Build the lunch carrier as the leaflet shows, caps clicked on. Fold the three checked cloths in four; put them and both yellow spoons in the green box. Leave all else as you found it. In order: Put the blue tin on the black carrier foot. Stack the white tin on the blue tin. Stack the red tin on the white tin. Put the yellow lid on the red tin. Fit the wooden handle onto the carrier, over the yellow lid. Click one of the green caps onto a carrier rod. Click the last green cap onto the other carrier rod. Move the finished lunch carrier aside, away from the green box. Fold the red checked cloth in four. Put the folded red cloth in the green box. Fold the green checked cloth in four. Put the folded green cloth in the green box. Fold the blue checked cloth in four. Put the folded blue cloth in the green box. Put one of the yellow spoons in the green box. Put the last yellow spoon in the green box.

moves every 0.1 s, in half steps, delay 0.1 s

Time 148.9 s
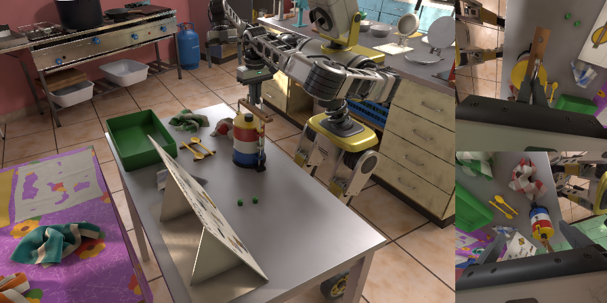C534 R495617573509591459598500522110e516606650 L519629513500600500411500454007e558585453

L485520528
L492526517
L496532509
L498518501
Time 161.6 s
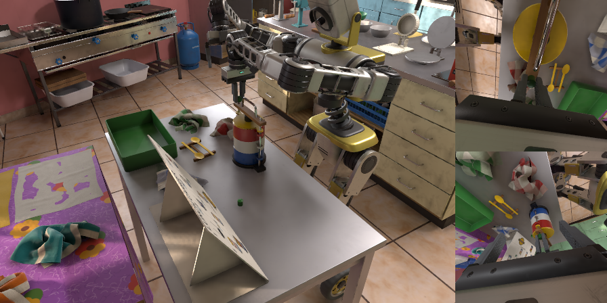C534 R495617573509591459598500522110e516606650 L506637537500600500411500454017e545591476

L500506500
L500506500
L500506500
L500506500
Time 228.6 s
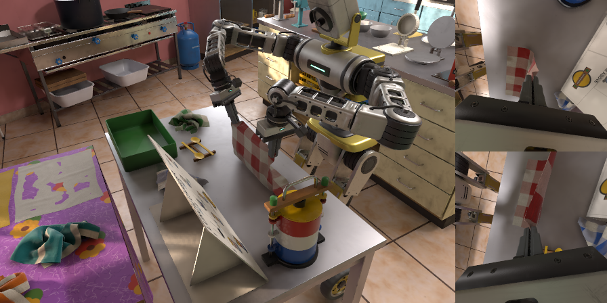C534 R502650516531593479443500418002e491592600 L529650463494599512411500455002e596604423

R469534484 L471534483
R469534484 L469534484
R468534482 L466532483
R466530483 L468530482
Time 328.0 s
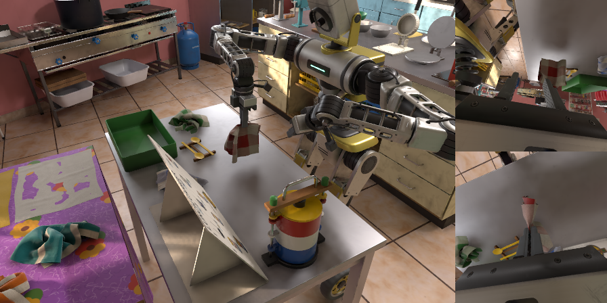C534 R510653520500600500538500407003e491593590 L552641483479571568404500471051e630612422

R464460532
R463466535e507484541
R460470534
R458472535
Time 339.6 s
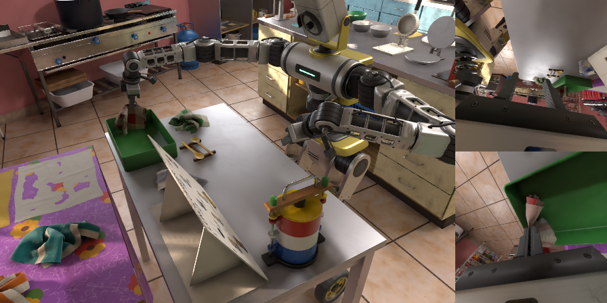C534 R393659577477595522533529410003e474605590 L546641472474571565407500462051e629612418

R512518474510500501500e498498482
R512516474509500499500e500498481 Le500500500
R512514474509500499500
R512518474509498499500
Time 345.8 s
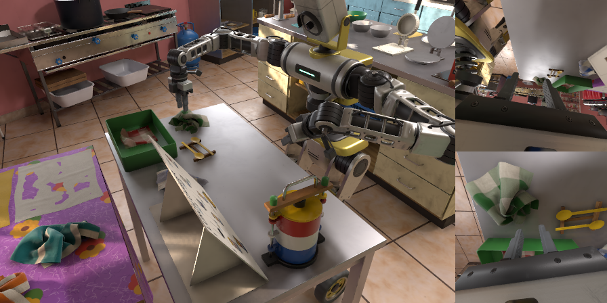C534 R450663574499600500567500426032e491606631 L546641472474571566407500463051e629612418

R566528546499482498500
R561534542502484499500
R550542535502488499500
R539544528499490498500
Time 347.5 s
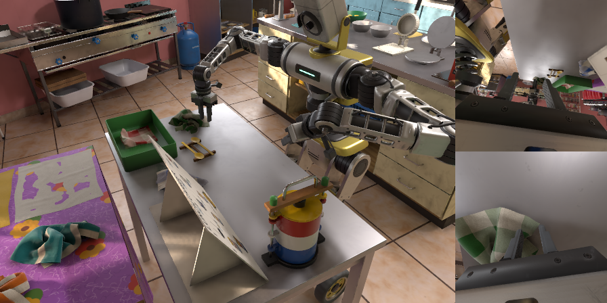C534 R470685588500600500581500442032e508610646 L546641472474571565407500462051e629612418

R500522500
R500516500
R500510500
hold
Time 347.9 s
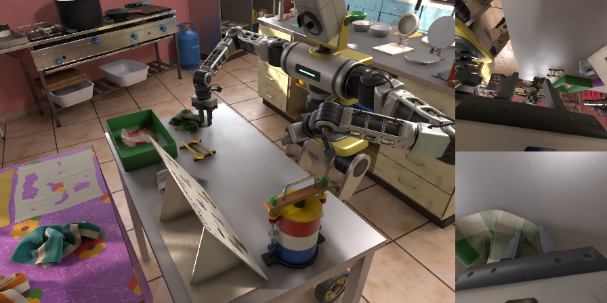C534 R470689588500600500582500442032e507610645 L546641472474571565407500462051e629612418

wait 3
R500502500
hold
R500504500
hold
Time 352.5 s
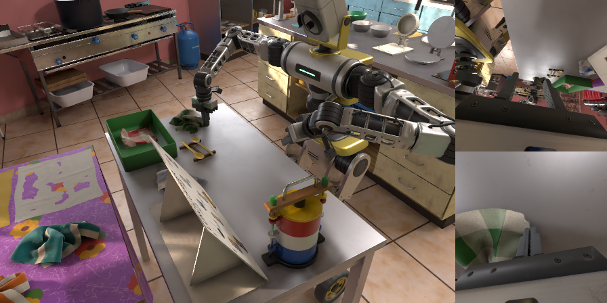C534 R470691588500600500582500442002e506610644 L546641472474571565407500463051e629612418

Re499500498
Re499500498
Re499502498
Re499502498
Re499500498
Re499500498
R501504502e500500500
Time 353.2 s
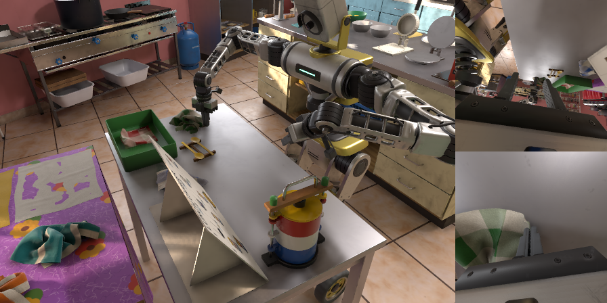C534 R470691588500600500582500442002e506610644 L546641472473571565407500462051e629612418

R501500502e500500500
R499492503e502498503
R499480503500502500500e506496506
R499468503500504500500
R498458504500504500500
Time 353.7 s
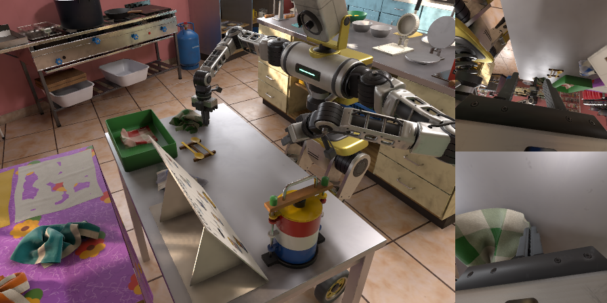C534 R470689588500600500581500442002e507610645 L546641472474571565407500463051e629612418

R498448504500506500500
R498442504500510500500
R497436507500514500500
R497432507501516497500e500386488 Le502500499
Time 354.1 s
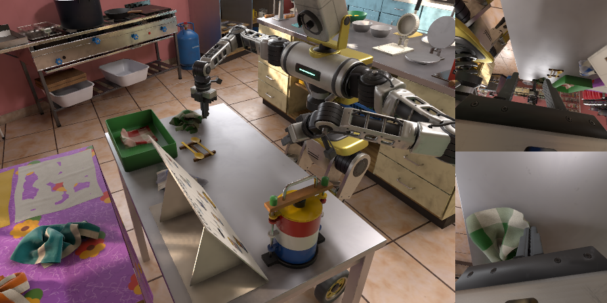C534 R469678589500600500578500438002e510609647 L546641472474571565407500463051e629612418

R497428507501520497500e504372488
R497410502502522499500
R493378493503526501500
R496360482503528501500
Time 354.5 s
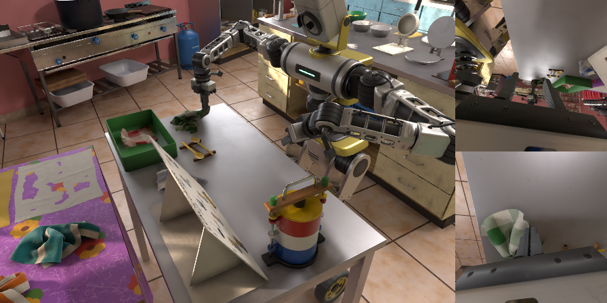C534 R470670593501600499571498429002e514603649 L546641472474571565407500462051e629612418

R500360474503530501500
R508374471503530501500
R513404480500526500500e502470492
R511426488499524498500e504476495
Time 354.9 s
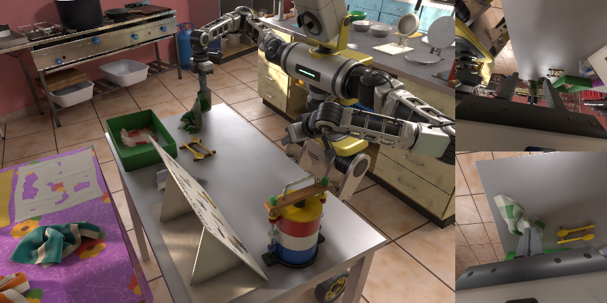C534 R470646590500600501555501417002e514588646 L546641472474571565407500462051e629612418

R512430485500526500500
R516432481500524500500
R518436477500522500500
R521442470500522500500
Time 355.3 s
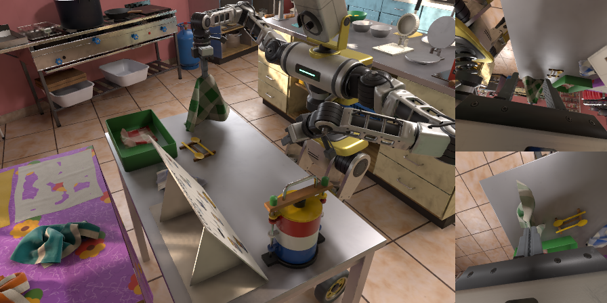C534 R473630586500600500539500408002e515583644 L546641472474571565407500463051e629612418

R525446461500522500500
R530452453500520500500
R532456449497520499500
R534458448497520499500
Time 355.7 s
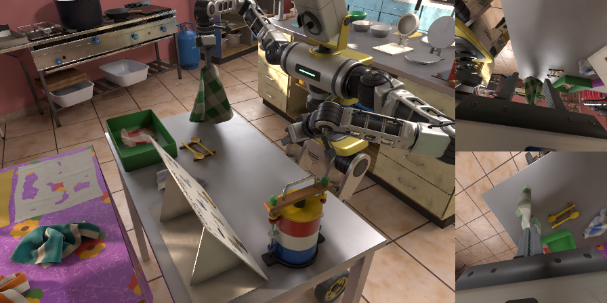C534 R478618578500600501524501403002e516571639 L546641472474571565407500462051e629612418

R534458448499518498500e508452464
R533462447500518500500
R530466446498518501500
R532470445498516501500e498470463
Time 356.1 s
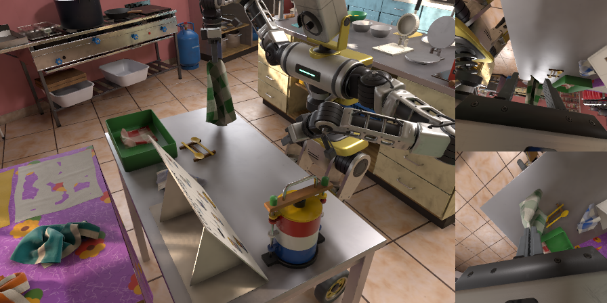C534 R486609566500600501510501400002e518560630 L546641472474571565407500462051e629612418

R532476445499516498500e482484467
R529484444499514498500e474488466
R527490445500514500500e472490463
R529494444500514500500e473492460
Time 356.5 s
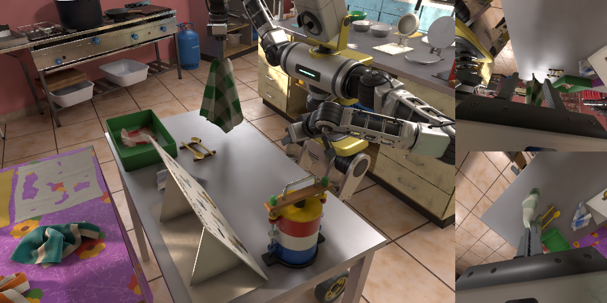C534 R492604554500600501498501400002e515554622 L545641472474571565407500462051e629612418

R528496443499512498500e474492458
R527496441497512499500e474492455
R528496443498512501500e473494453
R527496445500512500500e474496450
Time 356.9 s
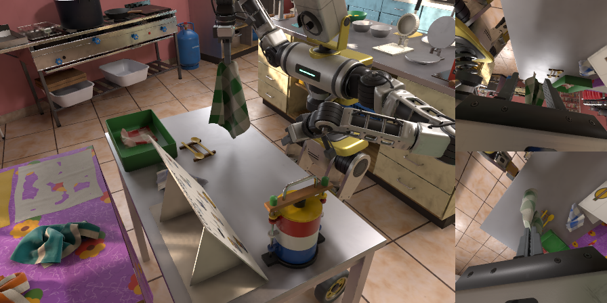C534 R498603541500600501488501401002e510552612 L546641472474571565407500462051e629612418

R525496446499510498500e475500452
R521498454499510498500e479502459
R517498466500508500500e483502466
R511498476498504501500e486502478
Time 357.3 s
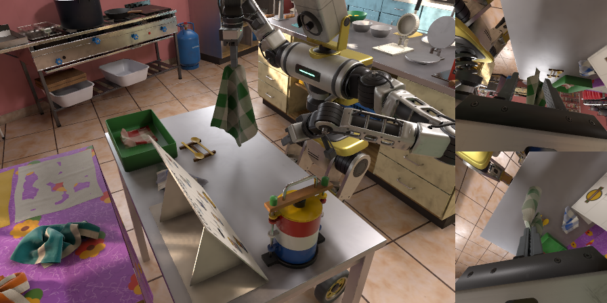C534 R504602530501600501480501402002e504551602 L546641472474571565407500462051e629612418

R508498486498502501500e492504486
R503500493
hold
R500500500
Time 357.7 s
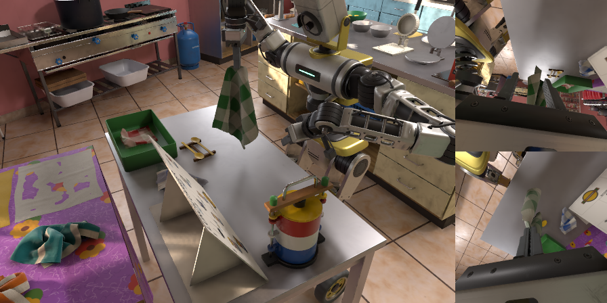C534 R505602526500600500478500402002e502552598 L546641472474571565407500462051e629613418

hold
hold
R500500500500502500500
hold
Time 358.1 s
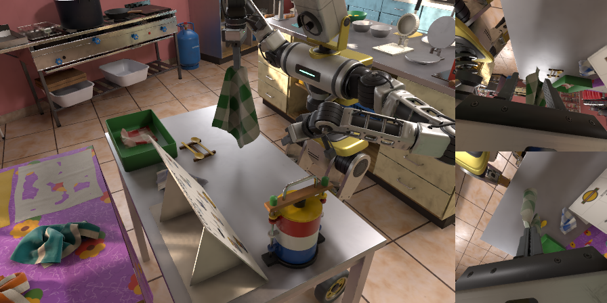C534 R505602526500600500478500402002e502552598 L546641472474571565407500462051e629612418

hold
hold
hold
hold
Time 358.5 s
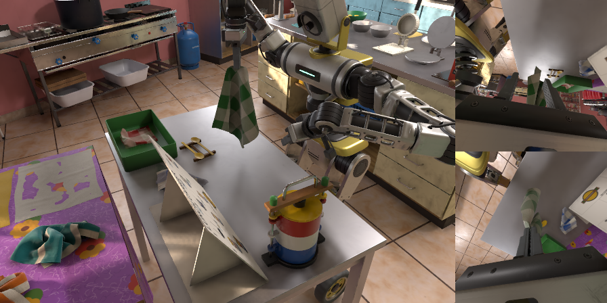C534 R505602526500600500477500403002e502552598 L546641472474571565407500462051e629612418

hold
hold
hold
hold
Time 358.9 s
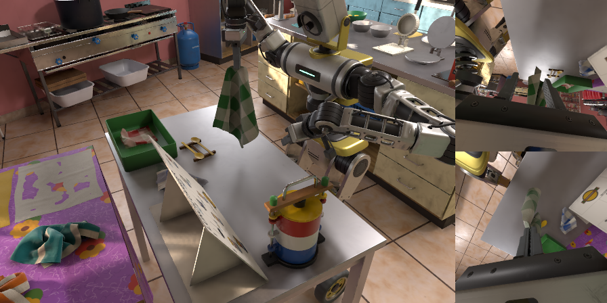C534 R505602526500600500477500403002e502552598 L546641472474571565407500462051e629612418

hold
hold
hold
hold
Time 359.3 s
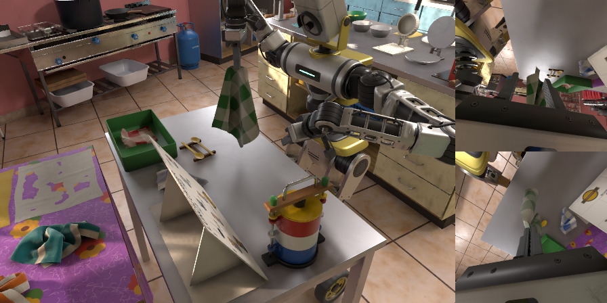C534 R505602526500600500477500403002e502552598 L546641472474571565407500462051e629612418

hold
hold
hold
hold
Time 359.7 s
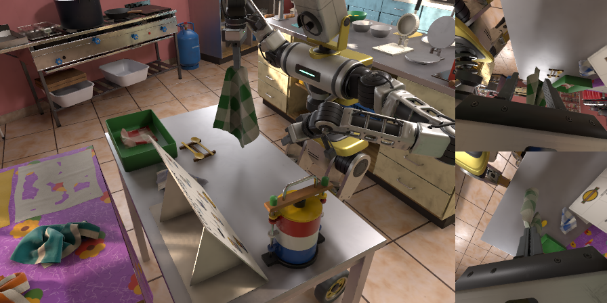C534 R505602526500600500477500403002e502552598 L546641472474571565407500462051e629612418

hold
hold
hold
hold
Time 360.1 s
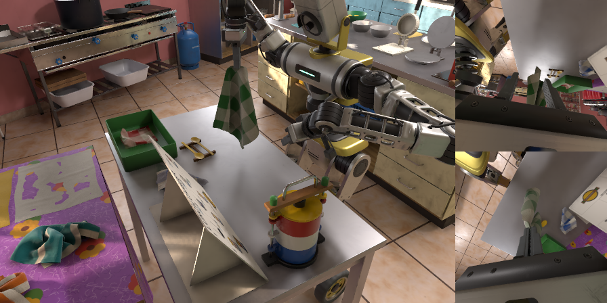C534 R505602526500600500477500403002e502552598 L546641472474571565407500462051e629612418

hold
hold
hold
hold
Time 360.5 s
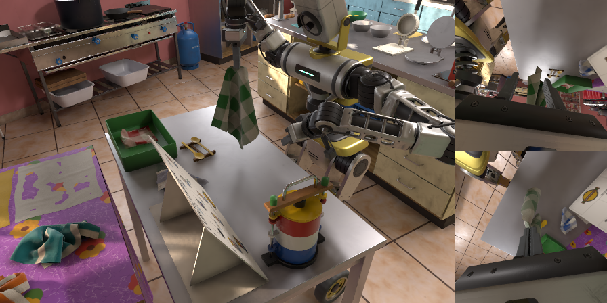C534 R505602526500600500477500403002e502552598 L546641472474571565407500462051e629612418

hold
hold
hold
hold
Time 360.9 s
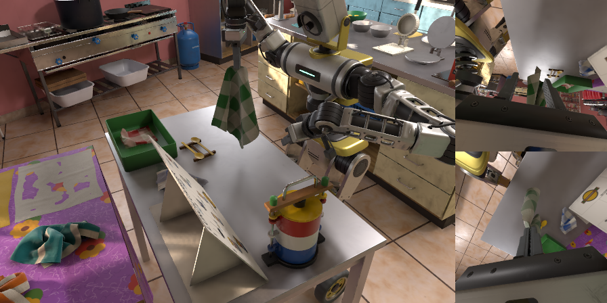C534 R505602526500600500477500403002e502552598 L546641472474571565407500462051e629612418

hold
hold
hold
hold
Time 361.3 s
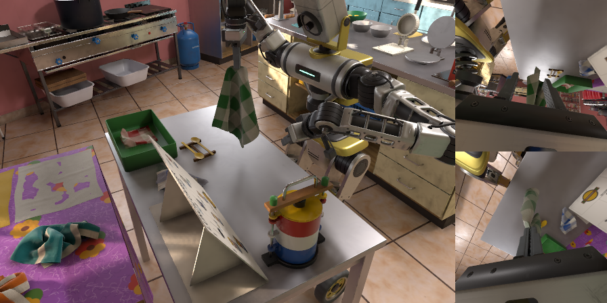C534 R505602526500600500477500403002e502552598 L546641472474571565407500462051e629612418

hold
hold
hold
hold
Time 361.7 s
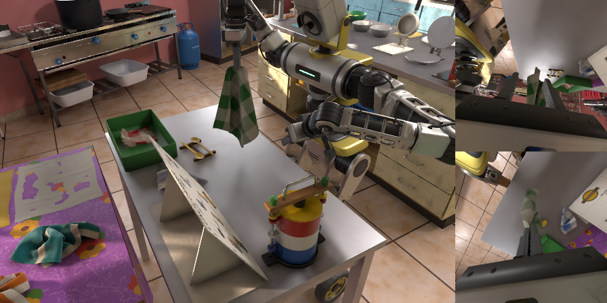C534 R505602526500600500477500403002e502552598 L546641472474571565407500462051e629612418

hold
hold
hold
hold
hold
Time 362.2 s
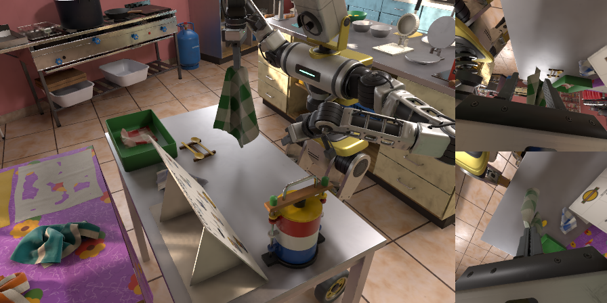C534 R505602526500600500477500403002e502552598 L546641472474571565407500462051e629612418

hold
hold
hold
hold
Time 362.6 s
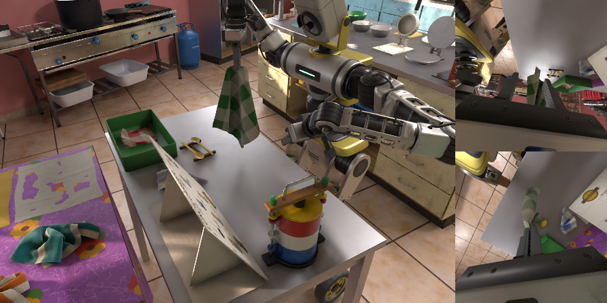C534 R505602526500600500477500403002e502552598 L546641472474571565407500462051e629612418

hold
hold
hold
hold
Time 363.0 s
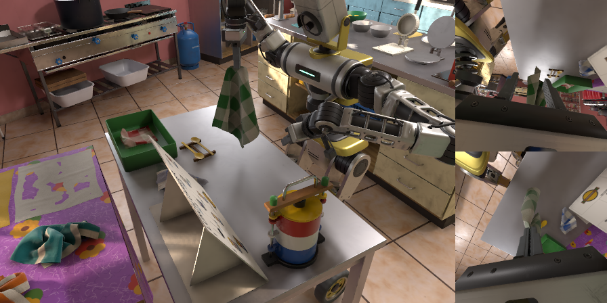C534 R505602526500600500477500403002e502552598 L546641472474571565407500462051e629612418

hold
hold
hold
hold
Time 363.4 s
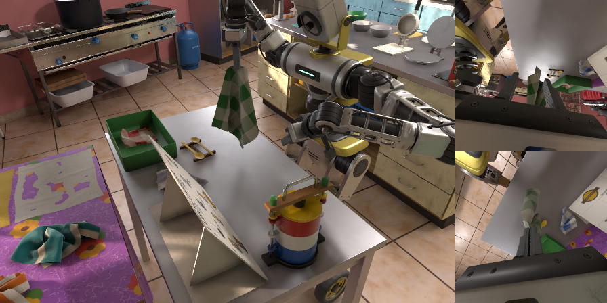C534 R505602526500600500477500403002e502552598 L546641472474571565407500462051e629612418

hold
hold
hold
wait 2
R500500500500496500500 L495504510503498501500
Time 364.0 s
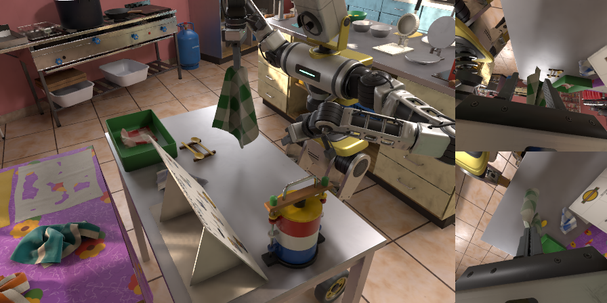C534 R505602526500600500477500403002e502552598 L546641472474571565407500462051e629612418

R498500501500490500500e485512498 L486506523504496502500
R499500503500484500500e476520499 L475512539508494505500
R498500504500478500500 L465516553513492506500
R498500504500474500500 L459520563514490508500
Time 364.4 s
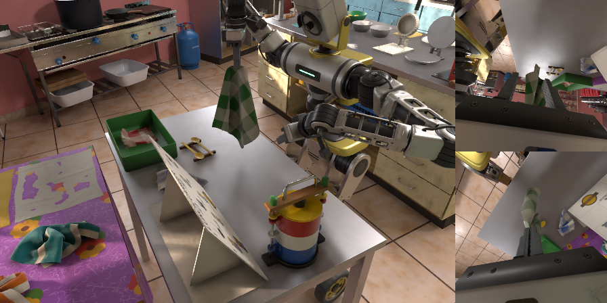C534 R505602527500600500487500401002e500554598 L542643478470567568409500459051e627614417

R499498503500472500500 L456522565514488508500
R499500503500474500500 L453522560514488508500
R497500502500476500500 L451524554514490508500
R497500502500478500500 L447526543514490508500e449530501
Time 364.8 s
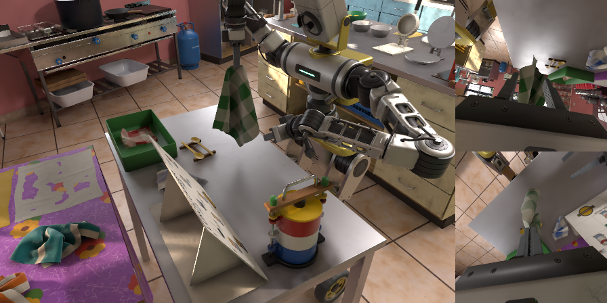C534 R505602527500600500507500400002e498556598 L532648492461558572412500452051e617620416

R499500503500480500500e488510500 L443528533511490507500e447526502
R499500503500482500500 L443528529511492507500
R499500503500482500500 L441528527512492509500
R499500503500484500500 L445526525510492508500
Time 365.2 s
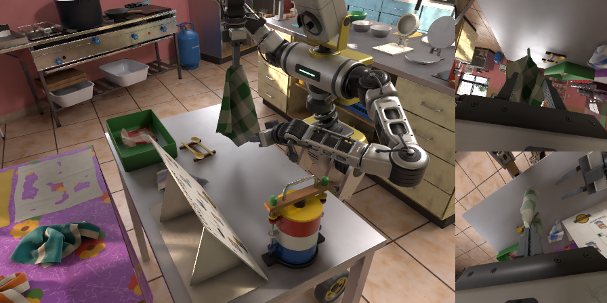C534 R504601528500600500521500402002e496557599 L520654500454548574415500447051e605627417

R499500503500484500500 L450524522509492506500
R498500501500488500500 L463518516508494505500
R498500501500494500500 L476512510505496504500
L489506505
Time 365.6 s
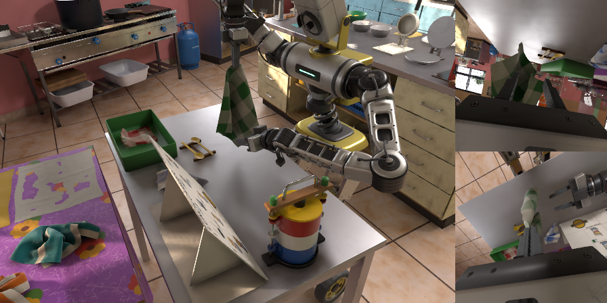C534 R504602528500600500531500405002e495558599 L510659504448541575418500443051e597634420

R501500502500498500500
hold
hold
hold
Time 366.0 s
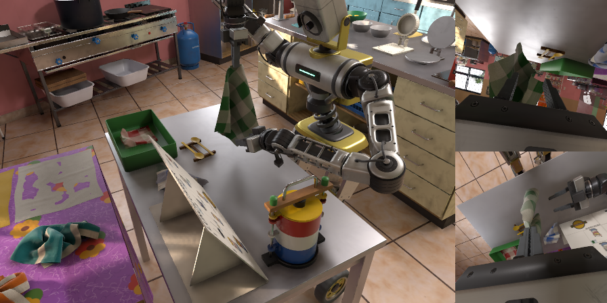C534 R504602528500600500532500405002e495558599 L509659505448541575418500443051e596635420

hold
hold
hold
hold
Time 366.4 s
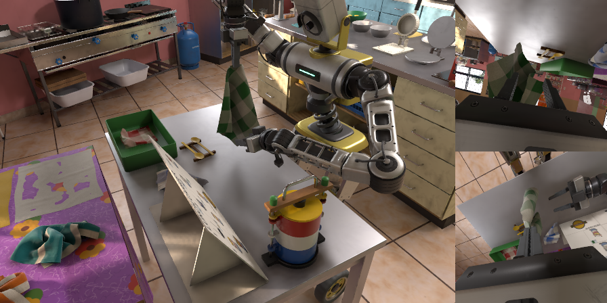C534 R504602528500600500532500405002e495558599 L509659505448541575418500443051e596635420

hold
hold
hold
hold
hold
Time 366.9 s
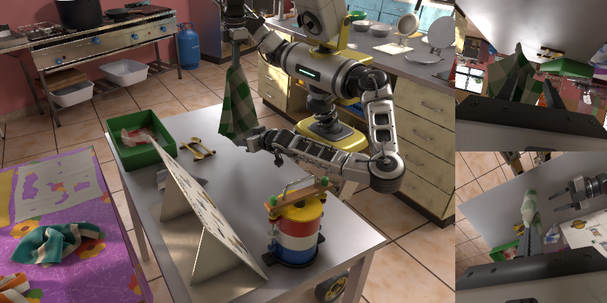C534 R504601528500600500532500405002e495558599 L509659505448541575418500443051e596635420

hold
hold
hold
hold
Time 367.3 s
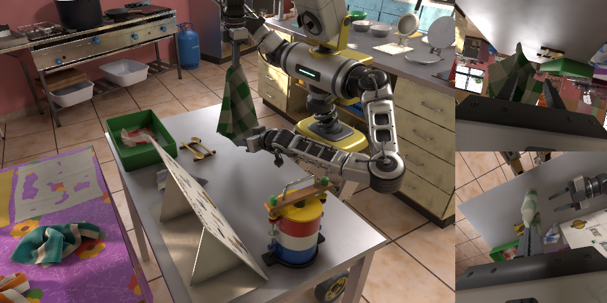C534 R504601528500600500532500405002e495558599 L509659505448541575418500443051e596635420

hold
hold
hold
hold
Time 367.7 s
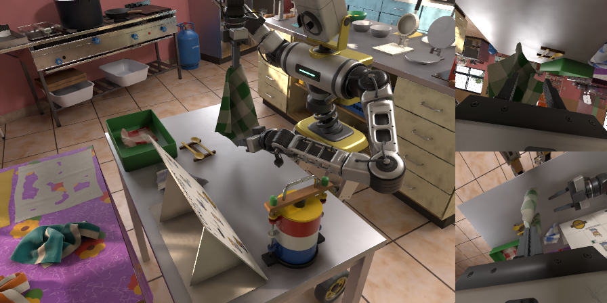C534 R504602528500600500532500405002e495558599 L509659505448541575418500443051e596635420

hold
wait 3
R498500501500496500500
R497498502500492500500
R496498505500486500500
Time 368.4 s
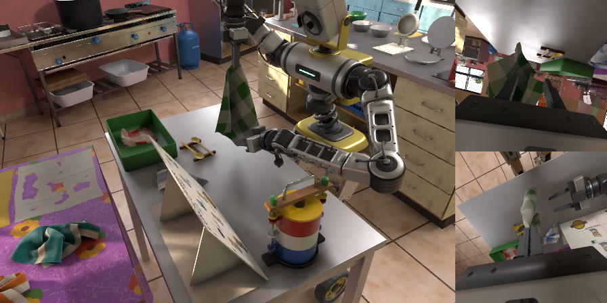C534 R504602528500600500533500406002e495559599 L510659505448541575418500443051e596635420

R494498509500482500500
R492498510500476500500
R490496511500470500500
R490496514500466500500
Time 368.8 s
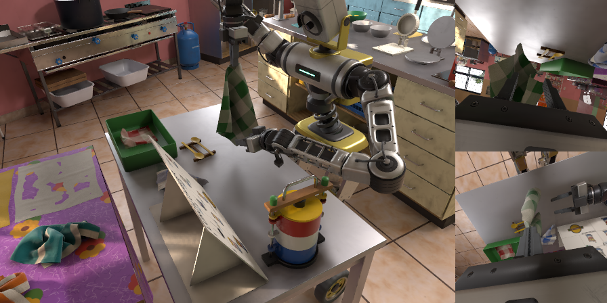C534 R503601530500600500546500411002e494560600 L509659505448541575418500443051e596635420

R488496515500466500500e486518508
R488496515500466500500e488518507
R488496515500466500500e491516508
R490496514500464500500
